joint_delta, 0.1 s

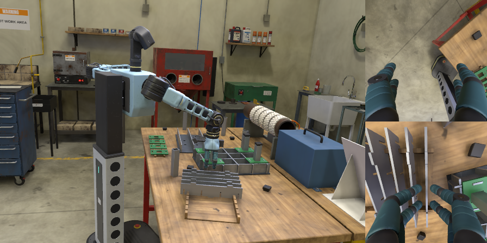R joints 71 131 -98 123 89 -64 -60, 186 -529 98, 0 0 -100, 62 79 0, 15, tips 19 -16 131, 19 15 131, -19 15 131, -19 -16 131. L joints 81 118 -75 119 -83 94 -64, 271 508 233, 0 0 -100, 41 -91 0, 112, tips 19 66 131, 19 -66 131, -19 -66 131, -19 66 131. Torso joints 775. Base. Camera -640 -1457 619, 56 79 -25, 82 -56 6

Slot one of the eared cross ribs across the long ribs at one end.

R500496500500499501504501i500500500m500500500r500500500 B500500500
